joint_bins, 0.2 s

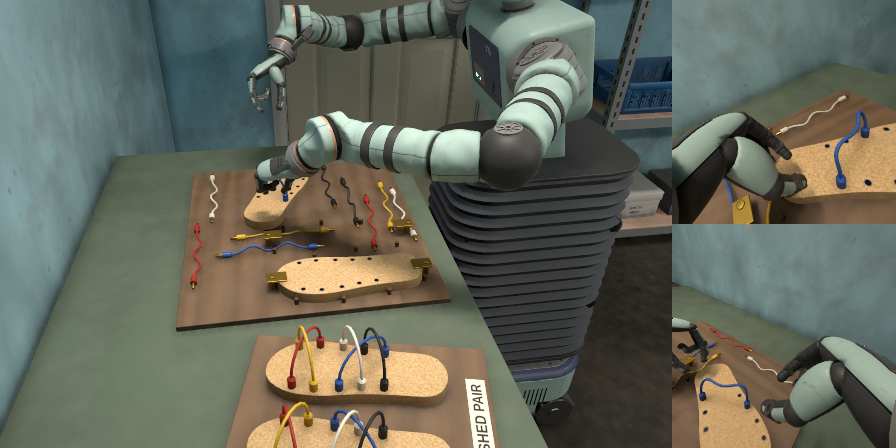R joints 79 40 -46 93 84 -70 84, 597 27 175, -13 58 -80, 98 22 0, 15, tips 12 20 104, 13 59 105, 6 37 63. L joints 68 76 -59 102 87 -44 66, 599 223 86, 0 -47 -88, -100 2 -2, 12, tips 13 -22 105, 12 -57 106, 5 -36 62. Torso joints 171. Base. Camera 593 1162 632, -10 -82 -56, -99 12 0

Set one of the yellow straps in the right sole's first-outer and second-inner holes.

146 135 123 134 140 103 141 49 128 128 128 128 128 128 128 128 128 135 123 126 115 149 116 87 39 128 128 128 128 128 128 128 128 128 128 128 128 128
